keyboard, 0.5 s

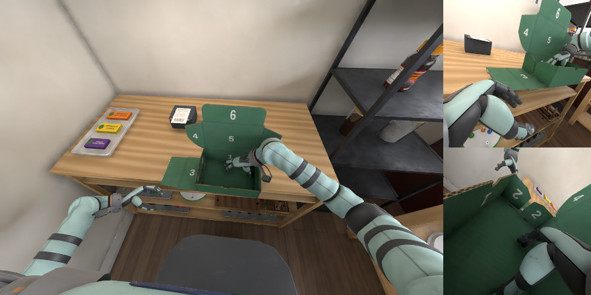R 63 560 301, -3 100 2, -95 -3 30, 81, tips 12 -10 102, 18 89 104, 3 90 105. L -252 567 183, 83 50 -24, -28 1 -96, 40, tips 13 -13 105, 18 -63 105, 4 -67 105. Base. Head 6 46. Camera 1373, -1 79 61, 100 1 0

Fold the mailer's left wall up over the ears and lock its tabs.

R> x9 L> d4 f20 w37 x3 thumb -1 -2 0 index 0 1 0 middle 0 1 0
